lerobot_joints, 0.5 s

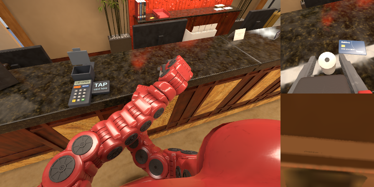R joints 19 8 -34 26 -75 -39 -33, 526 -171 987, 0 0 -100, 0 -100 0, 80. L joints -17 28 -26 7 -45 -27 49, 659 -328 1241, 75 -16 -64, -21 -98 0, 53. Torso joints 838. Camera 158 -24 1700, 61 -19 -77, -29 -96 0
{"right_j1.pos": 18.6, "right_j2.pos": 8.0, "right_j3.pos": -34.3, "right_j4.pos": 25.9, "right_j5.pos": -74.9, "right_j6.pos": -39.4, "right_j7.pos": -33.0, "right_grip.pos": 100, "left_j1.pos": -17.2, "left_j2.pos": 27.9, "left_j3.pos": -26.2, "left_j4.pos": 6.9, "left_j5.pos": -44.8, "left_j6.pos": -27.3, "left_j7.pos": 49.2, "left_grip.pos": 67, "t1.pos": 838.0}

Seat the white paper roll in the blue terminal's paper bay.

{"right_j1.pos": 18.6, "right_j2.pos": 8.0, "right_j3.pos": -34.3, "right_j4.pos": 25.9, "right_j5.pos": -74.9, "right_j6.pos": -39.4, "right_j7.pos": -33.0, "right_grip.pos": 100, "left_j1.pos": -17.5, "left_j2.pos": 28.0, "left_j3.pos": -26.0, "left_j4.pos": 6.9, "left_j5.pos": -44.7, "left_j6.pos": -27.4, "left_j7.pos": 49.5, "left_grip.pos": 59, "t1.pos": 838.0}
